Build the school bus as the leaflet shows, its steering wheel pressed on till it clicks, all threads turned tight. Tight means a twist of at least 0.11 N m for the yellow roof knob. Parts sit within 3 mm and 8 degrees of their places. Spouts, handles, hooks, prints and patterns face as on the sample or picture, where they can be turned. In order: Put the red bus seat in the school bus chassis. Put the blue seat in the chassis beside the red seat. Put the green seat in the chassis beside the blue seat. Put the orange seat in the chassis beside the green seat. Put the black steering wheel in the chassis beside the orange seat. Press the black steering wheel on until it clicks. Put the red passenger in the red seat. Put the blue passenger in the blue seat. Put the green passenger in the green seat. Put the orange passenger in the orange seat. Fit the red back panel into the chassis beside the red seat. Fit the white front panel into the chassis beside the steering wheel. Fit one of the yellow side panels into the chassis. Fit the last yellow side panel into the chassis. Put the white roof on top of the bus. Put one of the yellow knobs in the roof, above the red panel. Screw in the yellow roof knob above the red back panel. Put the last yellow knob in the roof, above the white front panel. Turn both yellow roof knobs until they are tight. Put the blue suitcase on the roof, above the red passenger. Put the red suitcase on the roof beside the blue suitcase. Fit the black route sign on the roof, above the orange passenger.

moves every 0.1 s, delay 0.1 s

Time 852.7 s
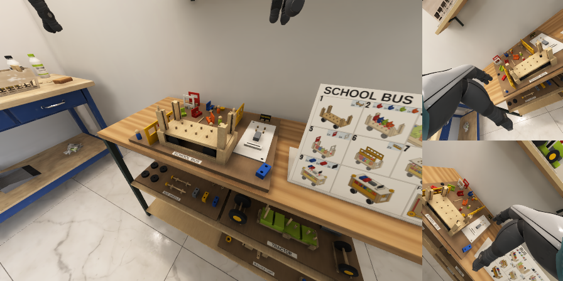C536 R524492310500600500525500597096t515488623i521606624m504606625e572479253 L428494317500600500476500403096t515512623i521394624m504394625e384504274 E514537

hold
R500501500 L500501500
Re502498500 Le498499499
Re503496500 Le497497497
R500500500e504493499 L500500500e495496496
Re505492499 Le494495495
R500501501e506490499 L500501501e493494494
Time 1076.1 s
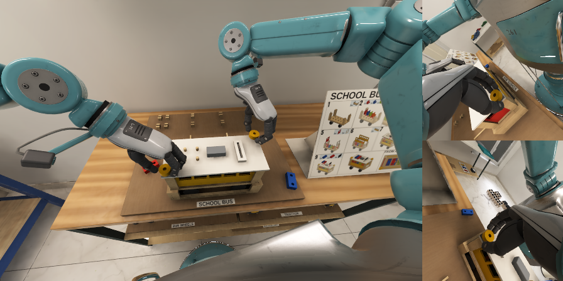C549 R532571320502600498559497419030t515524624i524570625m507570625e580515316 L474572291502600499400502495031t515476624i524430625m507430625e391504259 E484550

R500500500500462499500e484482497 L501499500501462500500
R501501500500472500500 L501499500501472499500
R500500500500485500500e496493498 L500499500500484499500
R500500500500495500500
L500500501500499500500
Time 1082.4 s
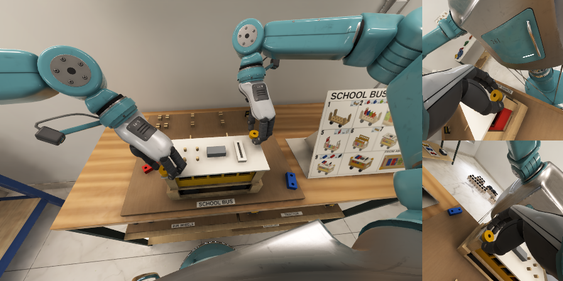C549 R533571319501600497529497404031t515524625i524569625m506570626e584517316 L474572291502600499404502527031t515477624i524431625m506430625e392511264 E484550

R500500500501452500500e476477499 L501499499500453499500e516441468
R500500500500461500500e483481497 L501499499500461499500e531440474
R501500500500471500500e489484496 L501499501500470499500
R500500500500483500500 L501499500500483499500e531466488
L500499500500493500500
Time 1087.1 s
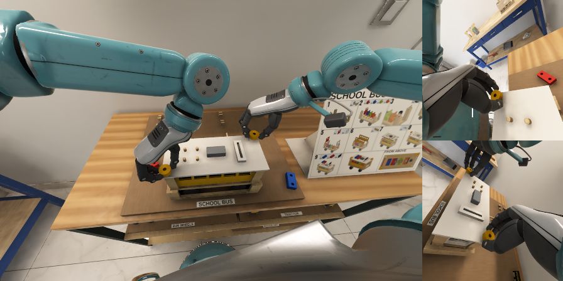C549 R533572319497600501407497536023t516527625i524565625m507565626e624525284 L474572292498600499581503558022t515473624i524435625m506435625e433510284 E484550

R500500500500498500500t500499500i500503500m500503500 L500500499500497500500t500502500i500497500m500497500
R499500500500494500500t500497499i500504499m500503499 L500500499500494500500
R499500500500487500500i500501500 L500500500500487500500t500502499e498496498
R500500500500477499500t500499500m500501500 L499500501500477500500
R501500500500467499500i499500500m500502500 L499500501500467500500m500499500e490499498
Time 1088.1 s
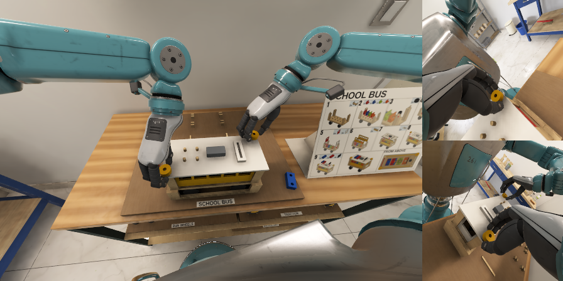C549 R533572319498600498413497451030t515524624i524569625m507570625e613521298 L474572291499600498506502600030t515476624i524431625m506431625e421510282 E484550

R499500500500445500500e475498521 L499500500500445499500e452513480
R500500500501445500500e456496527 L499500500500445500500
R499500501501444499500 L499500499500446500500i500499500
R498500500501445499500e457493517 L499499499500446499500
R500501500501445499500 L499500499500445499500
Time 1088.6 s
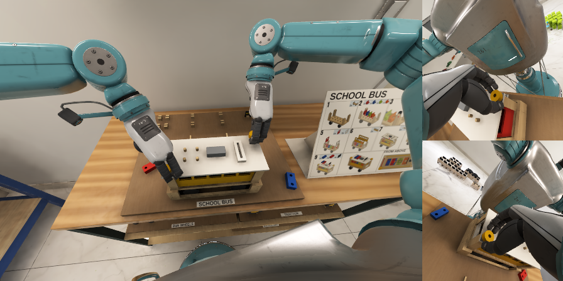C549 R532572320500600497495497400030t515524624i524569625m507570625e591519313 L474572292501600498419502559030t515476625i524431625m507430625e398514270 E484550

R500500500501446499500e467484507 L500500499500446500500e484467463
R500500500500449499500e471476501 L501500499500449500500
R501499500500456499500e478480499 L501499500500455499500
R500500500500466500500e487485497 L501498500500465499500e529447478
R500501500500477500500e492486496 L501499500500477499500e530460485
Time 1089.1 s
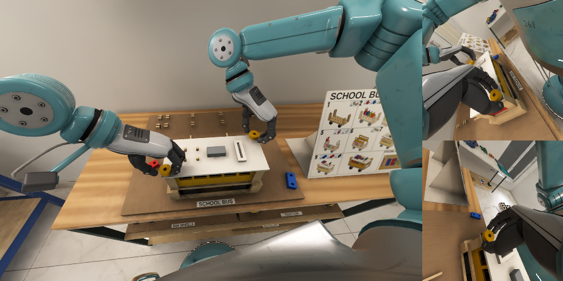C549 R532572320503600499578497437030t515524624i524569625m507570625e575511317 L473572291502600500405502469031t515476625i524430625m507430625e394493253 E484550

R500500500500489500500 L501500500500489500500e518479492
hold
hold
hold
hold
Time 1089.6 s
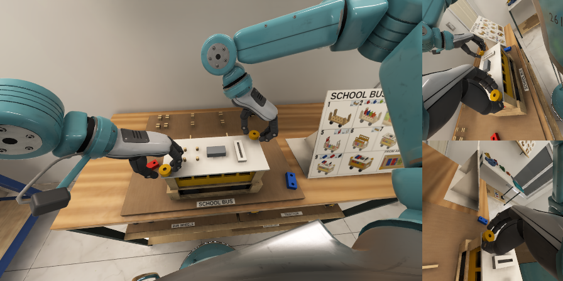C549 R532572319503600499589497455030t515524624i524569625m507570625e573507315 L474572291502600501413502450031t515476625i524430625m507430625e402483248 E484550

hold
R500501500500500501500t500505500i500496500m500496500 L500500501501500499500t500495500i500503500m500504500
R501502500i500495500m500495500 L500500502501501499500t500494500i500504500m500505500
R501501500500501500500t500505500i500495500m500495500 Lt500494500m500505500e493507503
R500500500500502500500t499500500i500495500m500495500 L500500500500502500500t500499500i500504500m500505500
R500500500500504500500i499500500m500495500 L500500500500504500500i500504501m499500500
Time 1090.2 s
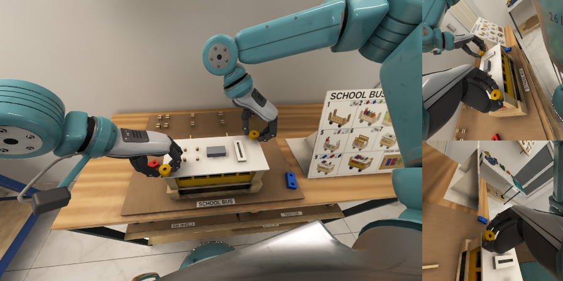C549 R533572320503600499589497454023t515527625i524565626m507566625e573508315 L474572292503600502413504451024t515473625i524434625m507434626e400484249 E484550

R500501500500506500500t501508498i499497499m500497499 L500501500500507500500t500500499i500504500m500500499
R499501501500513500500t502516496i499494498m499495497 L500501501500513500500t501493499i499500500m500503499
R500500501500521500500t502521493i499492497m499493496e506501499 L499500501500521500500t501487497i499502499m500507498
R500500501499531500500t502519494i499491497 L499500501500531500500t501484496i499504498m500508498
R501500500500540500500m500491497e515502497 L500500501500540500500t500484495i499507497e491548525
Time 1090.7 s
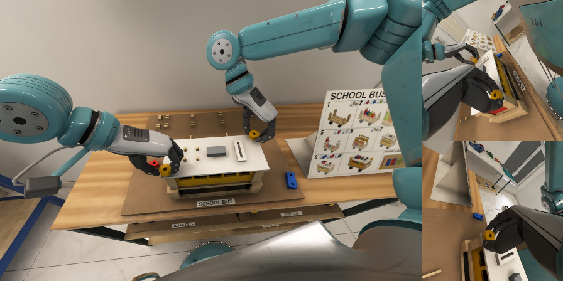C549 R533572320502600499575498433020t515529624i524564625m506564625e574508315 L474572292503600501403503475021t516471625i524434626m506436625e391498253 E484550

R501500500500547500500 L501500500500547500500i499508498m500508497
R501500500500551500500e528502492 L501500500500552500500t500483495i499509498m499509497e518529534
R501500500500552501500 L501500500500553500500m499510496
R501500500500553501500e543518488 L501500500500553500500e535513535
R501500500500553500500 L501500500500553500500
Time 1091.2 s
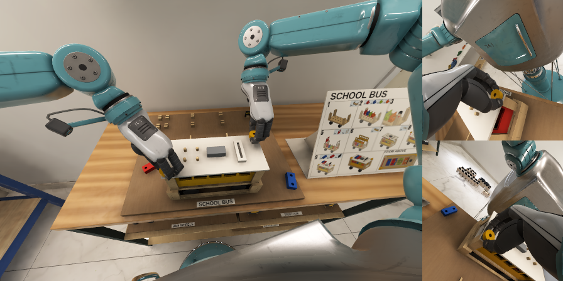C549 R533572320500600498495498400020t514529624i525564625m506564625e587510312 L474572292503600498419504559019t516470624i524436625m506436625e395518269 E484550

R501500499500553500500 L501500500501554501500e543505529
R501500499500552500500 L500500500501553501500
R501500499500552501500e542516470 L500500500501553501500e543495519
R500500500500553500500 L500501500501553501500e540492514
R500500499500552500500 L500500500501553501500t499482494e538485509
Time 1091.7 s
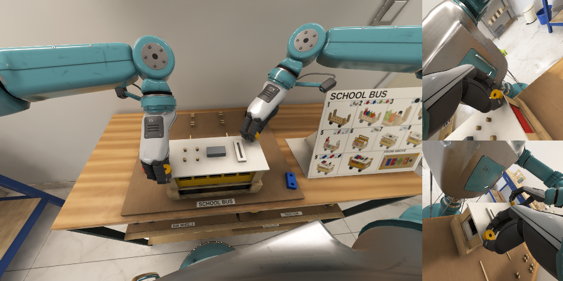C549 R533572320498600499415498448020t514529624i525564625m506564625e610518300 L474572292501600496504504600019t516470624i524436625m506436625e416521283 E484550

R500500499500549501500 L500500500501550501500e533479504
R500500499500545501500t504518495i498491498e521516476 L500500500500545501500e526482501
R500499500499536501500 L500500500500536500500e519482498
R499499500499526500500 L499500500500526500500
R499500500500514500500 L499500500501514500500e506491498
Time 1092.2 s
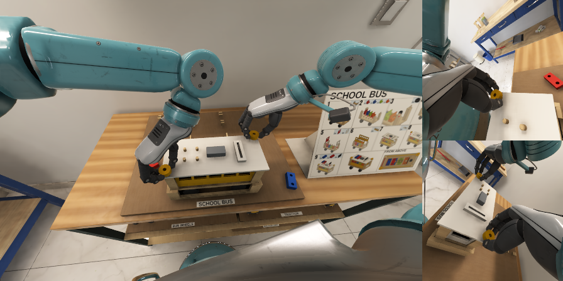C549 R533572319497600500403497524020t515529624i524564625m506564625e623524286 L474572292498600497574503567019t515470624i524436625m506436625e431512285 E484550

R499500500500505500500
L500500500500500500500
R500500500
hold
hold
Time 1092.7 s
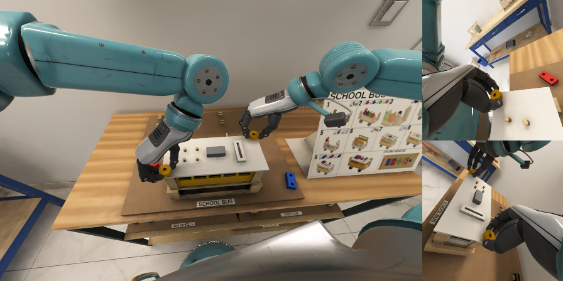C549 R533573320497600501405497532020t515529624i524564625m506564625e623525285 L474572292497600498579504561019t515470624i524436625m506436625e433510285 E484550

R499499500t502512497i499494498m500494498 L499500499501500500500t500488497i499505499m500506498
R499499499500501500500t500503500i500499500m500499500 L499499498t500497500i500501500m500502500
Rt500499500i500501500m500501500 Lt500501500i500499500m500499500
R499499500500499500500t500499500i500502500m500502500 L500500499500499500500t500501500i500498500m500498500
R500500500500497500500t501499500i500502500m500502500 L500500499500498500500t500501500i500498500m500497500
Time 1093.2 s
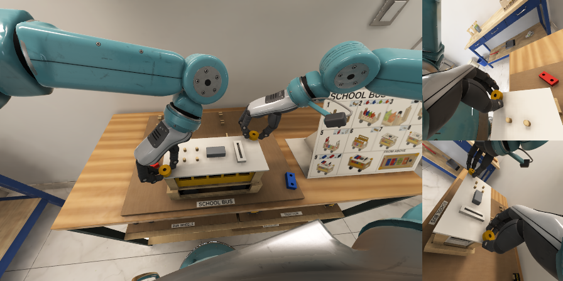C549 R532572319497600501405497532023t515527625i525565626m506565626e623525285 L474572291498600498579503561023t515473625i525435625m506435626e432510284 E484550

R500500500500496500500t501499500i500503500m500502500 L500500499500496500500t500501500i500497500m500497500
R500500500500489500500t500497500i500504500m500504500 L499500500500489500500t500503499i500496500m500496500
R500500500500481500500 L499500500500480500500i500497500
R500500500499471500500 L499500501500471500500e490500498
R500500501499462500500 L500500501500462500500
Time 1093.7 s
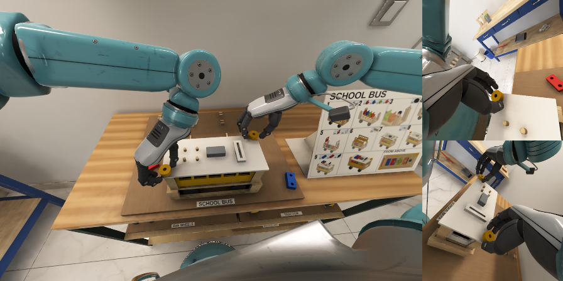C549 R533572319497600500401497511031t515524625i525569625m506570626e622525286 L474572291498600498563503577031t515476624i525431626m506431626e431511284 E484550

R499500501500454500500i499500500 L500500500500454500500e477501495
R499500501501448500500 L499501500500449500500
R499500500501446500500 L499500500500447500500i499500500e458514491
R499501500500446500500t500501500e459493534 L499500500500446499500
R499500501500446500500e475493520 L499500500500446500500e454508479
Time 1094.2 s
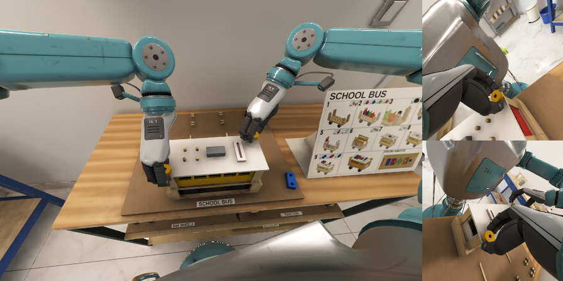C549 R532572319498600498429497430031t515523625i524570625m506570626e609520301 L474572291500600497480503598031t515477624i524430626m506430626e417513281 E484550

R499499500501445500500e455491527 L500498500500446500500
R499501500500445499500 L500500499500446500500
R499500501501445499500 L499499500500446500500m501500500e465484465
R500501500501446499500 L499500499500446500500
R500500499501447499500e467489508 L500499499501447500500e481468462
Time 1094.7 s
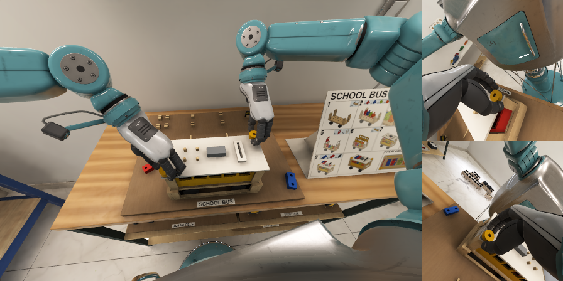C549 R532572319501600497521497402031t515524625i524570625m506570626e588518314 L474572291501600498407502536031t515477624i524430626m506430626e395511267 E484550

R500500499500449499500e470477502 L501500499501449499500
R500499500500453500500e477475498 L501499499500453499500
R500500500500463500500e484484498 L501499500500463499500
R501500500500474500500e490486497 L501499500500473499500e535453482
R500500500500486500500 L500500501500485500500
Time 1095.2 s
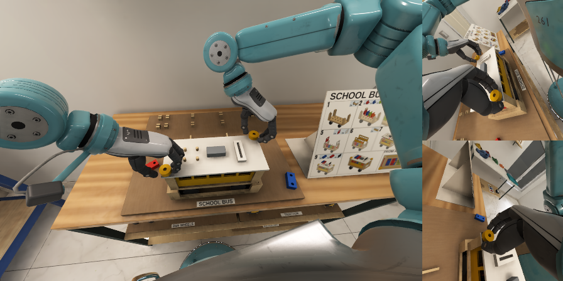C549 R532572319503600499586497448031t515524625i524570625m506570626e574510316 L473572291502600501410502457031t515477624i524430626m507430626e398488251 E484550

R499500500 L500499500
hold
hold
hold
hold
R501500501t500504500i500497500m500496500 L500501502t500498501i500503500m500504500
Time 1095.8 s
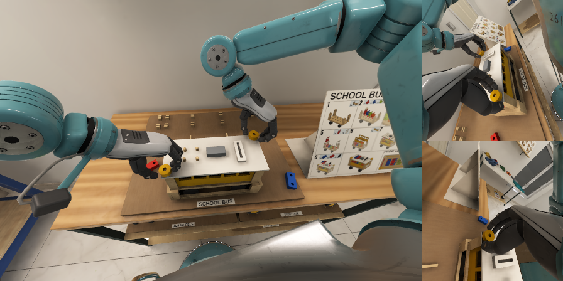C549 R532572319503600499589497455031t515524625i524570625m506570626e572508316 L474572291502600501414502450031t515477624i524430626m507430626e404480248 E484550

Rt500506500i500495500m500494500 L500501502501501499500t500496501i500505500m500506500e494506503
R501500501500501500500t500506500i500495500m500494500 L500501501501502499500t500496500i500505500m500506500e491509503
R500500500500502500500t500501500i500494500m500494500 L500500500500503500500t500494500i500506500m500506500e490510503
R501500500500504500500i500494500m500499499 L500500500500504500500t500494500i500506500m500501500e489513504
R500500500500507500500t501507498i500498499m500497498 L500500500500506500500t500496499i500502499m499503498e484518505
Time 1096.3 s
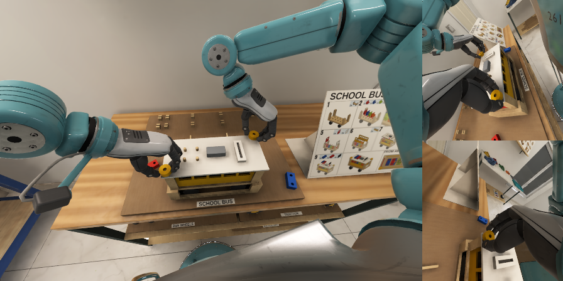C549 R533572320503600499588497453022t515527625i524564626m507565626e573508316 L474572292503600502412503453022t515473625i524436626m507436626e401484249 E484550

R499500500500513500500t502516496i499497498m500494497 L500500500500513500500t501489497i499504498m499506497
R500501500500521500500t502520494i499495497m499492497e505500499 L500501501500521500500t501486496i499505498m499507497
R501500500500531500500t501515496i499495498m499493498 L499500501500531500500
R501500500500540500500i499494499e515502497 L500500501500540500500t500486496i499507498m500508498e489550525
R501500501500547500500t501515496 L500500501500547500500t500484495i499509497m500509497
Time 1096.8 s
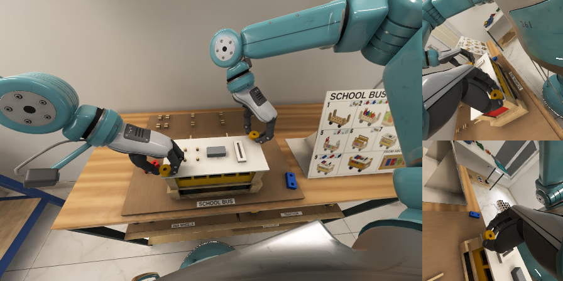C549 R533572320502600498564497423020t515529624i524564625m506564625e575508315 L474572292503600500401503489020t516471624i524436626m506436625e389503256 E484550

R501500501500551500500t502516495i499493498m500492497e529503492 L500500501500552500500t500483494i499510497e517531534
R501500500500553501500t502518494i498491497m500491496 L501501501500553500500t500482494i498510497m500510496
R500500500500553501500t502519494m500490496e543518488 L501500500500553500500e535514535
R500500500500552500500 L501500500500554500500
R501500500500553500500 L501500501500554500500e543505529
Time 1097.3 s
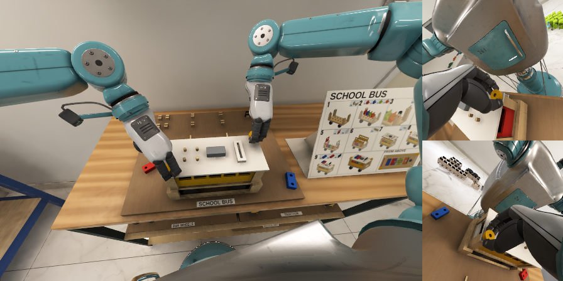C549 R533572320500600497475497403019t515530624i524564625m506564625e592513311 L474572292503600498433504574019t516471624i524436625m506437626e398519273 E484550

R500500500500553500500 L501500500501553501500
R500500500500553501500 L501500500501553501500e544494519
R500500500500553501500e540517467 L501500500501553501500
R500500500500552500500 L500500500501553501500e537491510
R500500500500549500500 L501500501501550501500e533481504
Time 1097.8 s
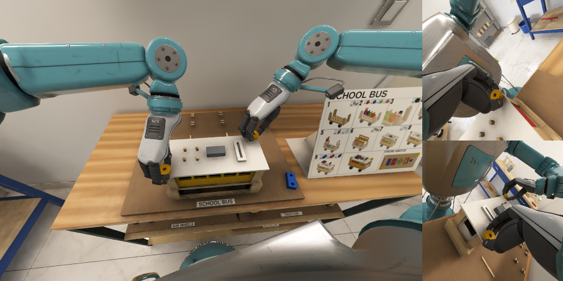C549 R533572320498600499406498466019t515530624i524564625m506564625e614519296 L474572292501600496523504597019t516471624i524436625m506437626e420519284 E484550

R500500500500545501500e520513476 L500500501501546501500e529479500
R500500500499536501500 L500500500501537501500t500485496i499508498m500508497e520483499
R500500500499526501500 L500500500501526501500t500483495i499509497m500509496
R500499501500514500500 L500500501501514500500t500485496m500508497
R500499500500505500500 Lt500487497i499507498m500507497e501497499
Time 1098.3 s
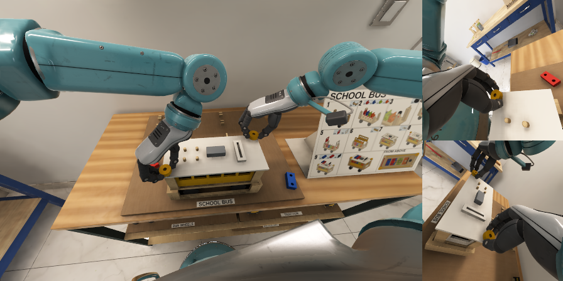C549 R533573320497600500405497530019t515530624i524564625m506564625e623525285 L474573292498600497578504562019t516471624i524437625m506437626e432512285 E484550

R500500500500501500500
Lt500486496i498507498
Lt501484496i498508498m500509497
Lt501483495i498509497m500510496
Rt500509498i499495499m500495499 L499500500t500491498i499505499m500505498
R499499500t500499500i500499500m500499500 L499499499501500500500t500501500i501500500m499500500
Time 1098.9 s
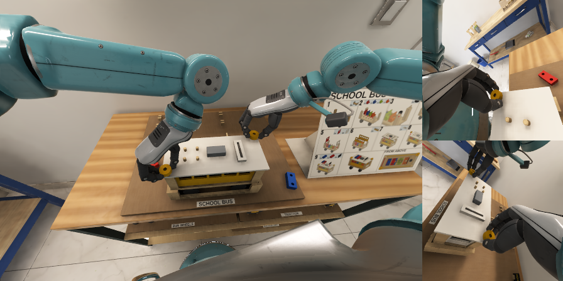C549 R533572319497600501405497532019t515530624i524564625m506565625e624525284 L474572292498600498579503561020t515471624i524437625m507436626e433511285 E484550

Ri500501500m500501500 Lt500501500i500499500m500499500
R499500500t500499500i500502500m500502500 L500500499t500501500i500498500m500498500
R500500500500499500500t500499500i500503500m500503500 L500500499500499500500t500501500i500497500m500497500
R500500500500497500500t500498500i500503500m500503500 L500500499500498500500t500502500i500497500m500497500
R500500500500493500500t500496500i500503500m500503500 L500500500500497500500t500504500i500496500m500495500
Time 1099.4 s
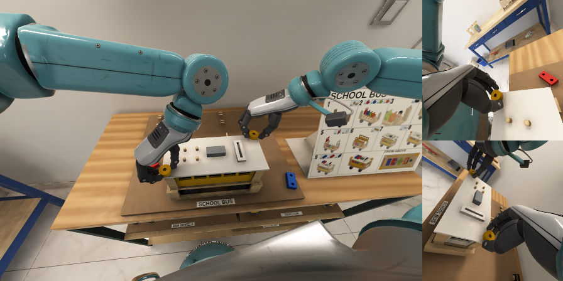C549 R533572319497600501405497531025t515527625i524567626m506567626e623525285 L474572291498600499579503561025t515474625i524434626m506434626e432511285 E484550

R500500500500486500500 L500500500500494500500
R500500501500476500500t500498500 L500500500500490500500t500501500m500498500
R500500501500466499500 L500500501500486500500
R500501501500458499500 L499500501500482500500e494500499
R499501501500451500500 L499500500500480500500
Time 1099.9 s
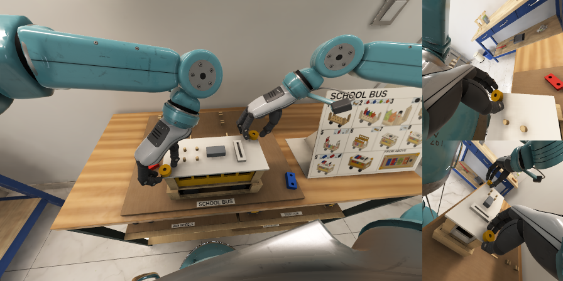C549 R533572320498600499401498490031t515524625i524569626m506570626e620523289 L474572291498600498567503574032t515477625i524431626m506430626e431512285 E484550

R499500501500447500500 L500500500500479500500
R499500500500446500500e461491535 L500500500500478500500e492500498
R499500500500446500500 L500500500500477500500
R499500500500446500500e457494529 L500500500500478500500
R500500500500445500500 L500500500500478499500
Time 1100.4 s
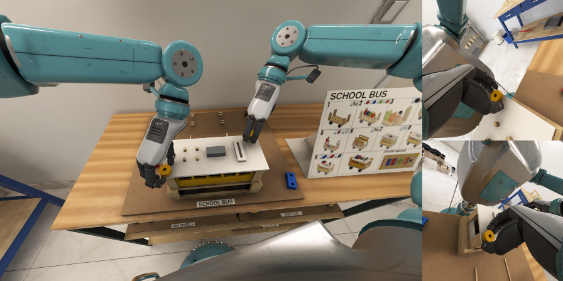C549 R532572320499600497452497412031t515523625i524569626m506570626e603520306 L474572291498600498532503595031t515477625i524431626m506430626e426512284 E484550

R500500500501445500500e458493519 L499500500500478499500e486497495
R500500500501446499500 L499500500500478500500
R500500500501447499500e464494512 L500500500500478500500
R499500500500448500500e467485506 L500500500500478500500e480509497
R499500500500450500500e473476500 L500500500500480500500
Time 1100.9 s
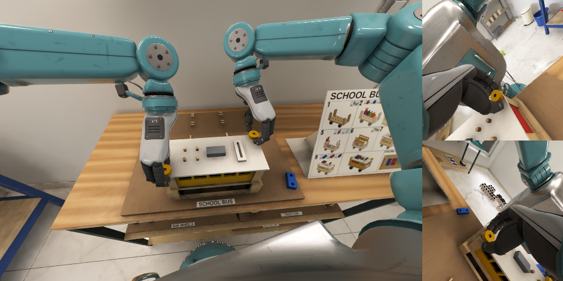C549 R532572320502600498547497412031t515523625i524569626m506570626e582517316 L474572292500600498492502600031t515477625i524431626m506430626e419511281 E484550

R500500499500458499500 L499500500500483500500
R500500499500468500500e488490499 L500500499500487500500
R501500500500480500500 L501500500500492500500
Re497493498
L500500500500499499500
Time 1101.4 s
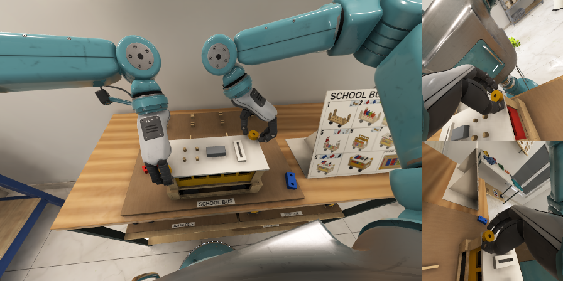C549 R532572320503600499589497454031t515523625i524569626m506570626e573510316 L474572292500600497468502595031t515477625i524431626m506430626e412513279 E484550

R500500500500500500500
hold
Rt500505500i500497500m500496500 Lt500495500i500503500m500504500
R500501500t500507500i500494500m500494500 Lt500493500i500506500m500506500
R500501501500500501500m500494500 L500500501m500506500
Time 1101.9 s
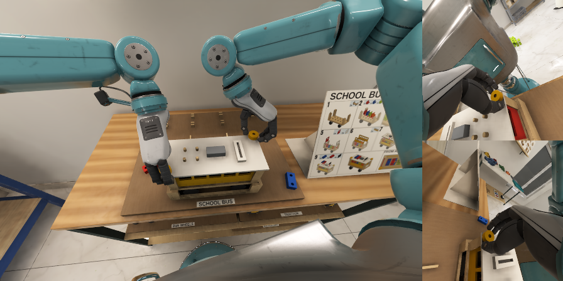C549 R532572320503600499589497454027t515526625i524568626m506568626e573509316 L474572291501600497467503594028t515475625i524432626m506432626e411514279 E484550

R500501501t500501500i500494500m500494500 Lt500499500i500506500m500506500
Rt501504499i500497499m500497499 Lt501498499i499501499m500502499
R500501500500501500500t502512497i499495498m500495497 L500501500500501500500t501491498i499504499m500504498
R499501500500502500500t502519494i498493497m500492496 Lt502483495i498506498m500506497
R500500500500503500500t502520493i498491497m500491496 Lt502479493i499509497m499509496
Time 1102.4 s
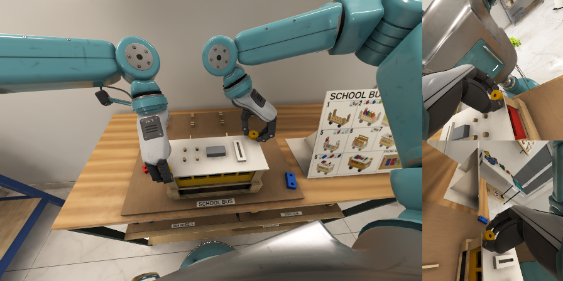C549 R532573320502600499589497454021t515528625i524564625m506564626e573509316 L474572292501600497468503595021t515472625i524436625m506436626e412514279 E484550

R500500500500504500500t502519494 Lt502480494
R500500500500510500500 L500500500500501500500i499509497
R500500500500518500500 L500500500500502500500
R501500500500528500500e508502499 L501500500500504500500
R501500500500536500500 L500499500500505500500
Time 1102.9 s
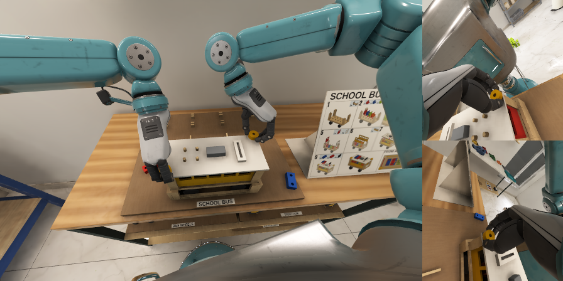C549 R532573320502600499577497436020t515529624i524564625m506564625e574510316 L474573292501600497470503595019t515471624i524437625m506436625e412514279 E484550

R501500500500543500500e518502496 L500499500500506500500
R501500500500547500500 L501500499500506500500
R500500500500549500500e529502491 L500500499500507500500
R501500500500549501500 L500500500500507500500
R501500500500549501500e540513486 L501500500500507500500
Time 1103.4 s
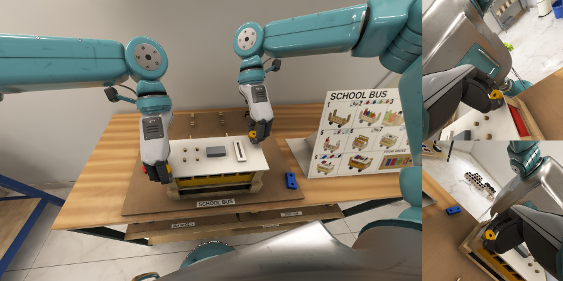C549 R532573320501600498505497400019t515529624i524564625m506564625e585511313 L474573292501600497482503598019t516471624i524437625m505436625e414515281 E484550

R501500500500548500500 L500500500500506500500t500482495
R500500500500546500500e540515480 L500499500500506500500
R500500500500541500500 L500499500500506500500
R500499500499533501500 L500500500500505500500
R500499500500523501500 L500500500500503500500
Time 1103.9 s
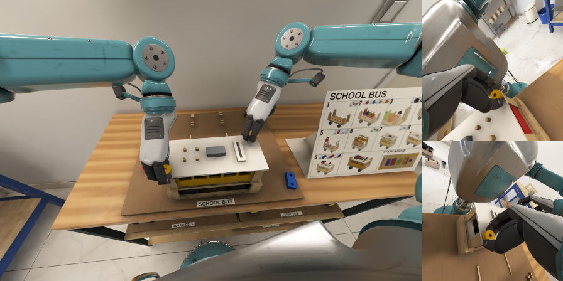C549 R532573320499600498431498428019t515529624i524564625m506564625e605518304 L474573292500600497493503600019t516471624i524437625m505436625e417515282 E484550

R500500500500513500500
hold
Lt499482494m501509497
hold
hold
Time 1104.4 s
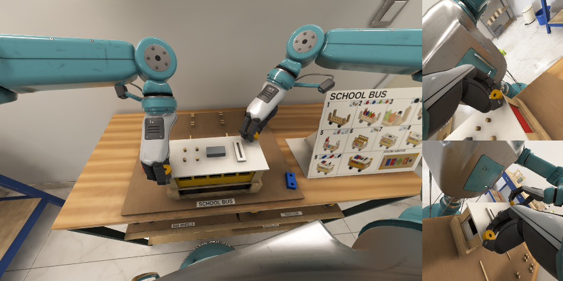C549 R532573320498600498420497440019t515529624i524564625m506564625e610519300 L474573292500600497494503600019t515471624i524437625m506436625e417515282 E484550

R500499500500504500500 L500500500500506500500
R500499500500510500500 L500500500500512500500
R500500500500515500500 L501500500500517500500
R500500500500517500500e511499488 L501500500500520500500e514499503
R500499500500518500500 L500500500500521500500
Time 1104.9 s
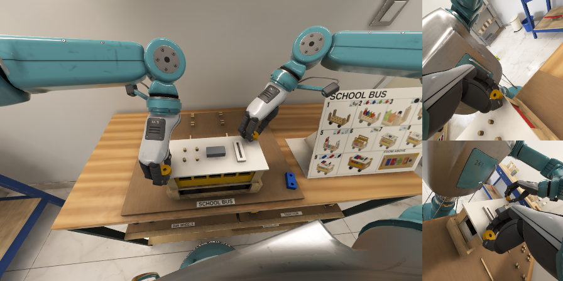C549 R532573320498600498411497454019t515529624i524564625m506564625e612520298 L474573292500600497513503599019t515471624i525437625m507436626e420516283 E484550

R500499499500518501500 L500500500500521500500
R500500500500518501500 L500500500500521500500
R500499500500519500500 L500500500500521501500e512496502
R500499500500519500500 L500500499500521501500
R500499500500518500500 L500499500500521500500
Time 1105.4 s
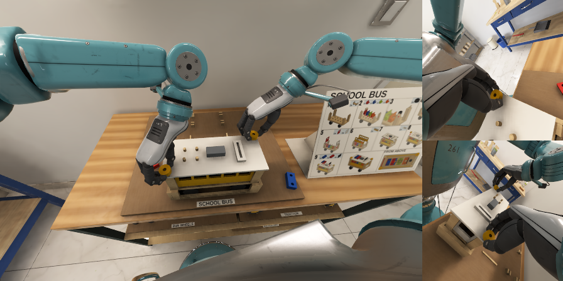C549 R532573320497600499401497486020t513529624i524564625m507564625e618521291 L474572292499600497550503587019t516471624i525437625m507437626e427515285 E484550

R500500500500517500500 L500500500500520500500e508493499
R500499500500515500500t506518495m499489496 L500500500500517500500e510485497
R500499500500512500500 L500500500500513500500
R499500500500508500500 L499500500500510500500
R499500500500505500500 Lt496482494i498510497m499507497
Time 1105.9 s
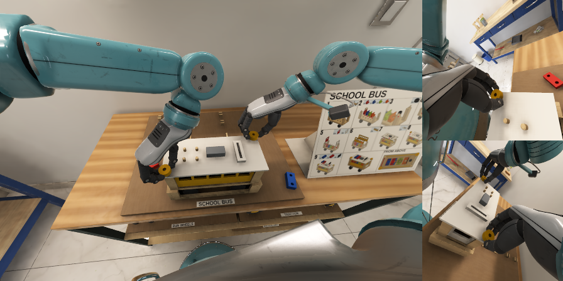C549 R532573320497600500401497512019t512529624i524564625m506562625e621523287 L474573292498600498573503568019t517471624i524436625m507437625e431511285 E484550

R500499500500502500500t507519494m500493497
hold
R499500500
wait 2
R499499499t504510498i499495499m500497499 Lt495482494m501507497
R499499498t500501500i500499500m500499500
Rt500499500i500501500m500501500
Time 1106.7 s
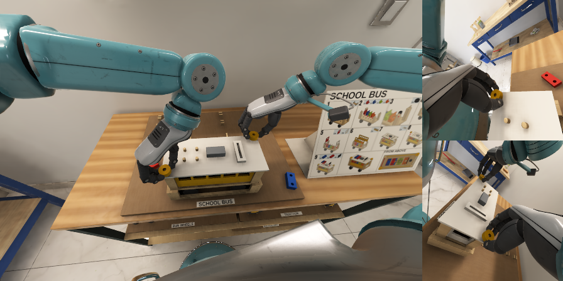C549 R532573320497600500401497514020t512528624i524564625m506562625e622523286 L474573292498600498575503566019t516471624i524436625m506437625e432511285 E484550

R500499498t500499500i500502500m500502500
Rt501499500i500503500m500502500
Rt501498500i500503500m500502500
R500500500500498500500t502496500i500503500m500505500
R500500500500495500500t502498500m500506499
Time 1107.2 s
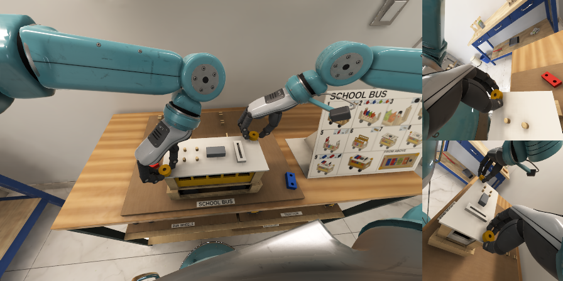C549 R532572319497600500401497514026t512525625i524567625m506566626e622523286 L474573292498600498575503566019t516471624i524436625m506437625e432511285 E484550

R499500500499488500500t502499500i500502500
R499500501500480500500m500501500
R500500501500470500500t501500500 Lt494482494
R500501500500464499500
R499500500500466500500
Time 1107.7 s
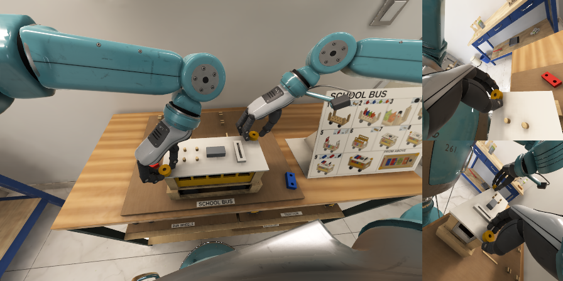C549 R533572319497600499402497478031t514523625i524570625m506570625e619522291 L474573292498600498575503566019t515471624i524436625m506437625e432511285 E484550

R499500500500473500500
R500500500500484500500
hold
hold
hold
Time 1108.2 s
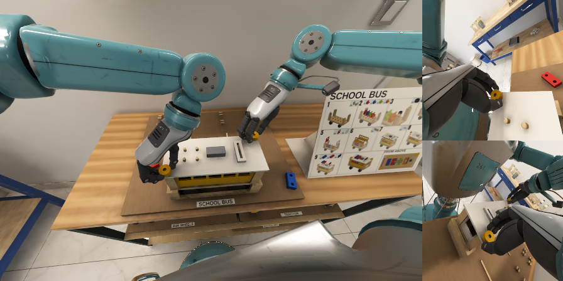C549 R532572319498600498415497448031t515523625i524570625m506570625e612521298 L474573292498600498575503566019t514471624i524436625m506437625e432511285 E484550

Rt501506500i500495500m500495500
hold
Rt500506500i500495500m500495500
Rt500500499i500495500m500495500
Ri500495500m500495500
Rt501507498i499498499m500498499
